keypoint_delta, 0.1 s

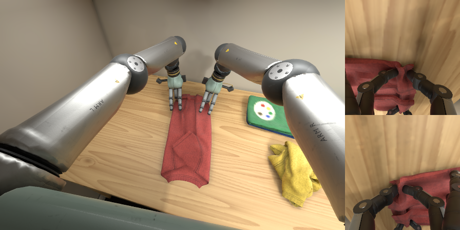R 177 583 558, -21 98 0, -16 -3 -99, 3, tips 0 -14 143, 23 88 140, 0 6 142, -23 89 140. L 36 582 580, 20 98 -6, 17 3 98, 14, tips 0 16 143, 23 -101 131, 0 -15 146, -23 -101 130. Base. Head 10 52. Camera 600, 0 79 61, 100 0 0

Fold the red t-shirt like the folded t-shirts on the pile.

R499505497499500494501500503t500505499i500498501m500497500r500496502 L500505497497500484502500511t500492497i500505504m500517493r500505504 B500500500
